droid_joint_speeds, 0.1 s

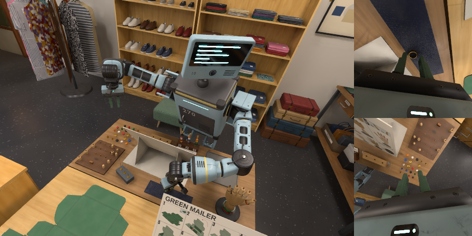R joints 151 69 -103 107 -71 106 -10, 429 -389 1119, 0 0 -100, 76 -65 0, 26. L joints 103 23 -95 83 89 -73 -60, 523 75 812, -9 -16 -98, 87 -49 0, 31. Torso joints 419. Base. Camera 998 307 1703, -71 -36 -60, -51 85 10

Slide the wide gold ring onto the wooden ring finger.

[0.00, 0.00, 0.00, 0.00, 0.00, 0.00, 0.00, 0.76, -0.03, -0.03, 0.00, -0.06, -0.01, 0.02, -0.03, 0.72, 0.000, 0.000, 0.000, 0.00]
